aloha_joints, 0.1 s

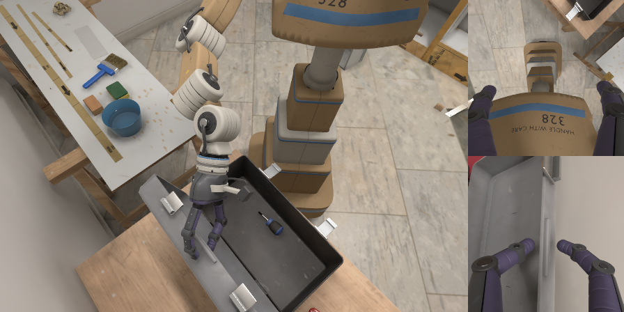R joints 67 24 -38 55 -35 -46 93, 725 -336 324, 81 -7 -58, 47 -51 72, 28, tips 0 -23 146, 0 22 146. L joints 164 -19 -132 65 11 90 -28, 280 -51 565, 0 0 -100, 0 -100 0, 126, tips 0 75 146, 0 -74 147. Torso joints 687. Camera 845 -266 894, -50 -4 -87, -7 100 0
[2.855, -0.331, -2.312, 1.135, 0.200, 1.571, -0.493, 1.00, 0.000, 0.075, 0.146, 0.000, -0.074, 0.147, 1.165, 0.427, -0.662, 0.956, -0.613, -0.806, 1.626, 0.22, 0.000, -0.023, 0.146, 0.000, 0.022, 0.146, 0.687]

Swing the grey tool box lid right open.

[2.856, -0.331, -2.311, 1.136, 0.200, 1.571, -0.492, 1.00, 0.000, 0.075, 0.146, 0.000, -0.074, 0.147, 1.159, 0.433, -0.655, 0.981, -0.627, -0.820, 1.638, 0.29, 0.000, -0.029, 0.146, 0.000, 0.028, 0.146, 0.687]
